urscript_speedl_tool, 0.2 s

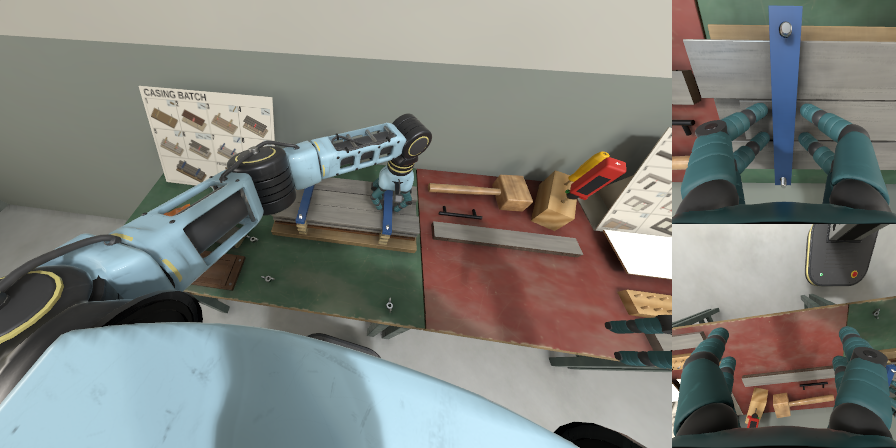R 438 328 6, 0 100 0, -96 0 27, 112, tips 19 -66 131, 19 66 131, -19 66 131, -19 -66 131. L 151 518 397, 0 100 0, -99 0 14, 33, tips 18 25 131, 19 -25 131, -19 -25 131, -19 25 131. Base. Head 16 58. Camera 618, 0 85 53, 100 0 0

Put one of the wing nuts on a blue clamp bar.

speedl(in_tool([0.000, 0.000, 0.000, 0.00, 0.00, 0.00]), a=5) # right
rq_move(0) # right
set_thumb([0.000, 0.000, 0.000]) # right
set_index([0.000, 0.000, 0.000]) # right
set_middle([0.000, 0.000, 0.000]) # right
set_ring([0.000, 0.000, 0.000]) # right
speedl(in_tool([0.002, 0.010, -0.076, -0.01, -0.02, 0.00]), a=5) # left
rq_move(183) # left
set_thumb([0.000, -0.013, 0.000]) # left
set_index([0.000, 0.013, 0.000]) # left
set_middle([0.000, 0.012, 0.000]) # left
set_ring([0.000, -0.015, 0.000]) # left
set_base([0.000, 0.000, 0.00])
set_head([0.00, 0.00])
